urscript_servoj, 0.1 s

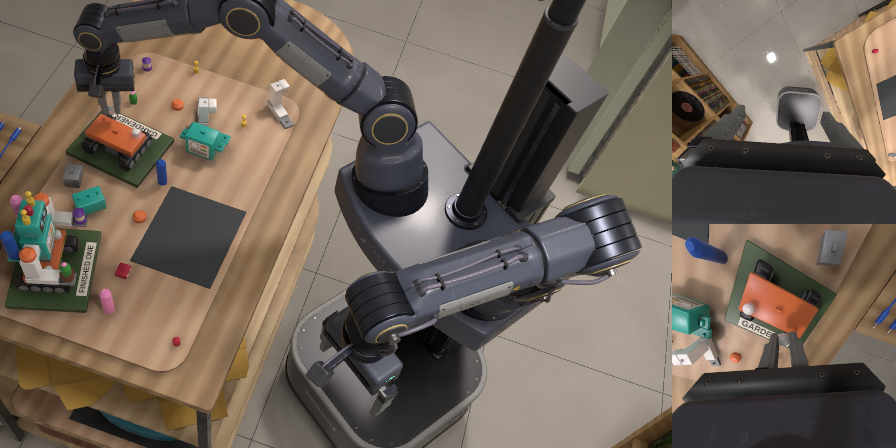R joints 35 43 -18 58 -2 66 -106, 448 -614 963, -1 1 -100, 86 -51 -1, 15. L joints -13 20 0 79 -20 86 16, 475 198 1190, 0 0 -100, 0 -100 0, 110. Torso joints 577. Base. Camera 860 433 2237, -42 -36 -83, -79 60 13
servoj([0.6077, 0.7464, -0.3084, 1.0126, -0.0334, 1.1554, -1.8420]) # right
rq_move(221) # right
servoj([-0.2345, 0.3510, 0.0058, 1.3780, -0.3423, 1.5025, 0.2788]) # left
rq_move(0) # left
set_torso([0.577])
set_base([0.000, 0.000, 0.0000])

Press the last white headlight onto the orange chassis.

servoj([0.6167, 0.8119, -0.3083, 0.9204, -0.0206, 1.1763, -1.8045]) # right
rq_move(254) # right
set_base([0.000, 0.000, 0.0001])
